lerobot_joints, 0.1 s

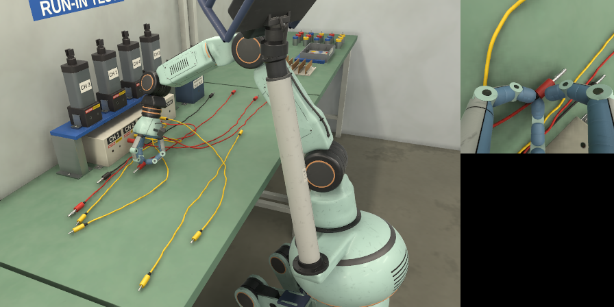R joints -18 15 90 23 61 -38, 477 247 16, -9 41 -91, 73 65 22, 10, tips 0 -11 132, 17 10 130, -7 5 132. Torso joints 30. Base. Camera -434 888 631, 57 -67 -48, -77 -64 -3
{"j1.pos": -17.5, "j2.pos": 15.5, "j3.pos": 90.1, "j4.pos": 23.5, "j5.pos": 61.2, "j6.pos": -38.3, "grip.pos": 7, "thumb_x.pos": 0.0, "thumb_y.pos": -11.0, "thumb_z.pos": 131.9, "index_x.pos": 17.0, "index_y.pos": 10.0, "index_z.pos": 130.4, "middle_x.pos": -7.2, "middle_y.pos": 5.2, "middle_z.pos": 131.9, "t1.pos": 29.5, "forward.pos": 0.0, "left.pos": 0.0, "turn_left.pos": 0.0}

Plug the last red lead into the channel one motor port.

{"j1.pos": -17.7, "j2.pos": 14.3, "j3.pos": 88.3, "j4.pos": 22.8, "j5.pos": 63.9, "j6.pos": -36.8, "grip.pos": 6, "thumb_x.pos": 0.0, "thumb_y.pos": -9.2, "thumb_z.pos": 130.9, "index_x.pos": 18.1, "index_y.pos": 10.0, "index_z.pos": 131.4, "middle_x.pos": -5.2, "middle_y.pos": 3.3, "middle_z.pos": 131.0, "t1.pos": 29.6, "forward.pos": 0.1, "left.pos": 0.0, "turn_left.pos": 0.0}
